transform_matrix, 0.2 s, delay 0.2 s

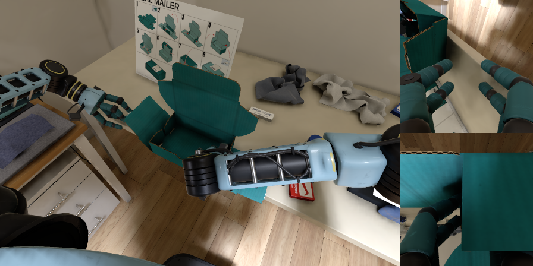R 421 60 809, 66 -9 -75, 14 99 0, 0, tips 18 -5 131, 19 9 130, -19 2 128, -19 -13 130. L 443 411 824, 11 -77 -63, -10 62 -78, 37, tips 18 27 132, 19 -27 131, -19 -27 131, -19 27 131. Base. Head 20 52. Camera 122 28 1304, 58 21 -79, 34 -94 0
right matrix: -0.742 0.135 0.656 0.421 0.103 0.991 -0.087 0.060 -0.662 0.003 -0.749 0.809; gripper: 0.000; thumb: 0.018 -0.005 0.131; index: 0.019 0.009 0.130; middle: -0.019 0.002 0.128; ring: -0.019 -0.013 0.130
left matrix: -0.989 -0.098 0.114 0.443 -0.150 0.622 -0.768 0.411 0.004 -0.777 -0.630 0.824; gripper: 0.037; thumb: 0.018 0.027 0.132; index: 0.019 -0.027 0.131; middle: -0.019 -0.027 0.131; ring: -0.019 0.027 0.131
base: 0.000 0.000 0.000
head: 0.351 0.907

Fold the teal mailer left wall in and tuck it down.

right matrix: -0.743 0.138 0.655 0.422 0.104 0.990 -0.091 0.059 -0.661 0.001 -0.751 0.804; thumb: 0.020 0.002 0.128; index: 0.017 -0.002 0.125; middle: -0.021 -0.002 0.126; ring: -0.021 -0.009 0.128
left matrix: -1.000 -0.010 0.004 0.450 -0.009 0.699 -0.715 0.379 0.004 -0.715 -0.699 0.846; gripper: 0.044; thumb: 0.018 0.030 0.132; index: 0.019 -0.030 0.131; middle: -0.019 -0.030 0.131; ring: -0.019 0.030 0.131
